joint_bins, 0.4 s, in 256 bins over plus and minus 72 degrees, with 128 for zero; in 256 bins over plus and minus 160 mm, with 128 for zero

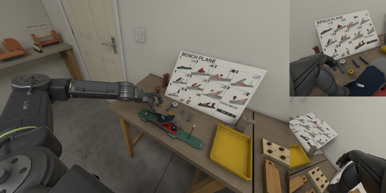R joints 133 116 -120 129 76 -47 7, 431 -399 1042, 41 9 -91, 89 19 42, 52, tips 11 7 104, 18 72 105, 3 72 105, -8 31 50, -17 32 45. L joints 86 68 -100 121 51 -33 78, 508 166 946, 7 -50 -87, -99 6 -12, 53, tips 13 -7 105, 20 -72 105, 5 -73 105, -8 -34 56, -18 -33 50. Torso joints 698. Base. Camera 126 39 1375, 66 35 -67, 47 -88 0

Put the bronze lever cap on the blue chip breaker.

128 128 128 128 128 128 128 164 128 128 128 128 128 128 128 128 128 128 128 128 128 128 128 141 112 122 112 125 90 117 171 128 128 128 128 128 128 128 128 128 128 128 128 128 128 128 128 128 128 128
